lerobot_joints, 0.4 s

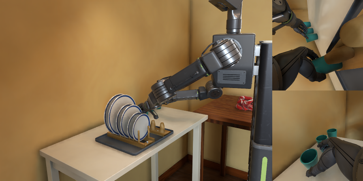R joints 13 26 -23 82 149 55 -37, 599 -351 879, 81 9 -57, 11 -99 0, 76, tips 12 -5 104, 17 84 105, 3 83 105, -11 84 102, -23 83 88. L joints 58 1 -100 60 -8 -29 20, 597 -125 876, 80 11 -58, -12 99 3, 44, tips 12 -10 104, 17 -67 105, 3 -65 105, -11 -61 102, -23 -62 92. Torso joints 830. Base. Camera 12 1254 1386, 38 -90 -23, -92 -38 -3
{"right_j1.pos": 12.6, "right_j2.pos": 26.3, "right_j3.pos": -22.6, "right_j4.pos": 81.8, "right_j5.pos": 148.9, "right_j6.pos": 54.8, "right_j7.pos": -36.7, "right_grip.pos": 94, "right_thumb_x.pos": 12.3, "right_thumb_y.pos": -5.2, "right_thumb_z.pos": 104.3, "right_index_x.pos": 17.4, "right_index_y.pos": 83.6, "right_index_z.pos": 105.5, "right_middle_x.pos": 3.3, "right_middle_y.pos": 83.4, "right_middle_z.pos": 105.4, "right_ring_x.pos": -10.8, "right_ring_y.pos": 84.4, "right_ring_z.pos": 101.9, "right_little_x.pos": -23.1, "right_little_y.pos": 83.2, "right_little_z.pos": 88.3, "left_j1.pos": 57.7, "left_j2.pos": 0.6, "left_j3.pos": -100.4, "left_j4.pos": 60.1, "left_j5.pos": -7.8, "left_j6.pos": -29.4, "left_j7.pos": 19.5, "left_grip.pos": 54, "left_thumb_x.pos": 11.9, "left_thumb_y.pos": -9.8, "left_thumb_z.pos": 104.4, "left_index_x.pos": 17.4, "left_index_y.pos": -66.6, "left_index_z.pos": 105.1, "left_middle_x.pos": 3.4, "left_middle_y.pos": -65.4, "left_middle_z.pos": 105.1, "left_ring_x.pos": -11.1, "left_ring_y.pos": -61.3, "left_ring_z.pos": 102.2, "left_little_x.pos": -23.1, "left_little_y.pos": -62.1, "left_little_z.pos": 92.0, "t1.pos": 830.2, "forward.pos": 0.0, "left.pos": 0.0, "turn_left.pos": 0.0}

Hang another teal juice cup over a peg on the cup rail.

{"right_j1.pos": 16.7, "right_j2.pos": 23.6, "right_j3.pos": -23.6, "right_j4.pos": 73.7, "right_j5.pos": 146.7, "right_j6.pos": 51.5, "right_j7.pos": -35.0, "right_grip.pos": 94, "right_thumb_x.pos": 12.4, "right_thumb_y.pos": -5.1, "right_thumb_z.pos": 104.3, "right_index_x.pos": 17.4, "right_index_y.pos": 83.6, "right_index_z.pos": 105.5, "right_middle_x.pos": 3.3, "right_middle_y.pos": 83.6, "right_middle_z.pos": 105.4, "right_ring_x.pos": -10.7, "right_ring_y.pos": 83.9, "right_ring_z.pos": 101.7, "right_little_x.pos": -23.2, "right_little_y.pos": 83.8, "right_little_z.pos": 88.3, "left_j1.pos": 57.7, "left_j2.pos": 0.4, "left_j3.pos": -100.5, "left_j4.pos": 59.7, "left_j5.pos": -7.7, "left_j6.pos": -29.2, "left_j7.pos": 19.5, "left_grip.pos": 35, "left_thumb_x.pos": 13.1, "left_thumb_y.pos": -25.1, "left_thumb_z.pos": 102.4, "left_index_x.pos": 18.3, "left_index_y.pos": -59.6, "left_index_z.pos": 105.0, "left_middle_x.pos": 3.4, "left_middle_y.pos": -60.9, "left_middle_z.pos": 104.3, "left_ring_x.pos": -10.7, "left_ring_y.pos": -59.9, "left_ring_z.pos": 102.0, "left_little_x.pos": -23.0, "left_little_y.pos": -62.0, "left_little_z.pos": 91.9, "t1.pos": 830.0, "forward.pos": 0.1, "left.pos": 0.0, "turn_left.pos": 0.0}
